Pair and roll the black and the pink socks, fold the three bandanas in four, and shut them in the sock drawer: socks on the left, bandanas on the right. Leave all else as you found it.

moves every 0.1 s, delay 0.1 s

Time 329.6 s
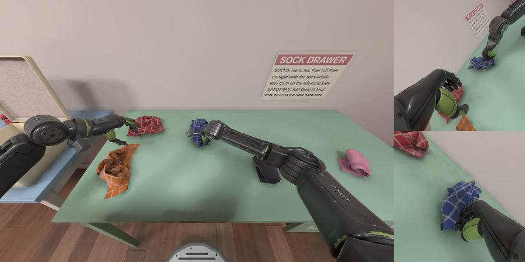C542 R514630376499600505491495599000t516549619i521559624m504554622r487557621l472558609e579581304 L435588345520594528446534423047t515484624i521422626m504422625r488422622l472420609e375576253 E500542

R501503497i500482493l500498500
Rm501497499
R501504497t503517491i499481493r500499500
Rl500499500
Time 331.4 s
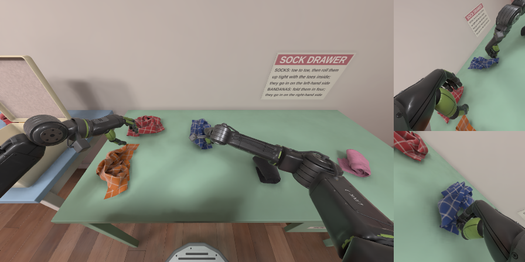C542 R519624369499599512490487599000t514551620i516557625m503552623r487551621l472553609e588581301 L435588344520594528446534423047t515484624i521422626m504422625r488422622l472420609e375576253 E500542

R506491491503500500500
R505494494
R503497496
Rr500501500
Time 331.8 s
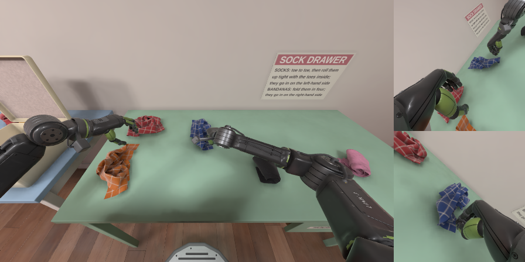C542 R521621366499599516490484598000t515552619i516558626m504552624r487550621l472552609e592581298 L435588344520594528446534423047t515484624i521422626m504422625r488422622l472420609e375576253 E500542

hold
R501499500500499500500t503514493i503482493m500496498
R501500501500496500500t502506497i504486496m500498499
R502502503500493500500t501503498i503488497m500499500l500501500
R503505506499489500500t500497500i501492498m501501500r500502500l500503500
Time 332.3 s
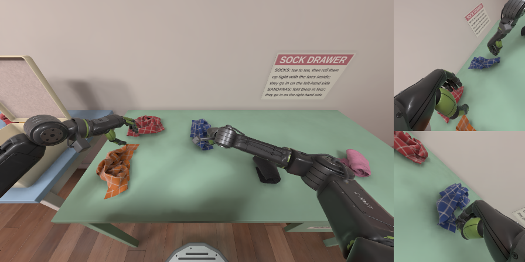C542 R521621366499599516487484598000t516551620i519558626m504552624r487551621l472552609e593581298 L435588344520594528446534423047t515484624i521422626m504422625r488422622l472420609e375576253 E500542

R503507508498485500500t499488502i501500499m500504501r500506500l500506500
R504507508498484500500t499484503i501504500m500506501r500507500l500506500
R503507507499486500500l500506500
R502510505498490500500i500503501
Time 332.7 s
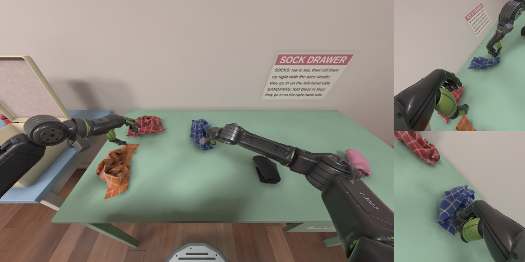C542 R522624369497599513468487594000t515541621i521557626m504556624r487556621l473557609e596579297 L435588344520594528446534423047t515484624i521422626m504422625r488422622l472420609e375576253 E500542

R501512504497494500500t500496501i500502500m500503500r500503500l500504500
R500508503r500503500
R499504502499500500500t500496501i500504500m500505501r500505500l500504500
R499501501499500499500i500503500l500503500
